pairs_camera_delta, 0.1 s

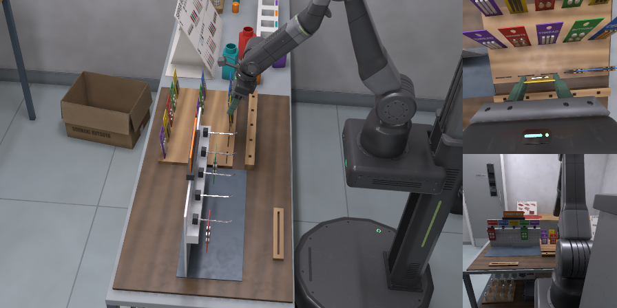R 0 -162 1999, -35 67 65, 6 -68 73, 54. Base. Camera 1375, 4 -73 -68

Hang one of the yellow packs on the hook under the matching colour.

position x=+18 y=+22 z=-44 rotation rx=-0.4 ry=-1.3 rz=+1.4 grip=-5 | base forward=+0 left=+0 turn_left=+0.0
